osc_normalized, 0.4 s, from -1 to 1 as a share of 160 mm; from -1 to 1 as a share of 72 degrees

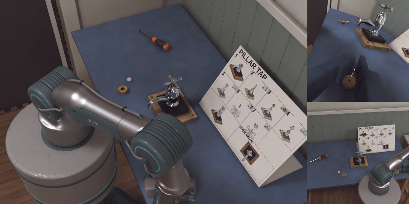R 301 -142 867, 31 91 -28, 95 -31 5, 8. Base. Camera 31 -766 2000, 23 60 -77, 93 -37 -1

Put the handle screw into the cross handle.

[0.167, 0.256, 0.399, -0.010, 0.018, 0.067, 0.87, 0.000, 0.000, 0.000]
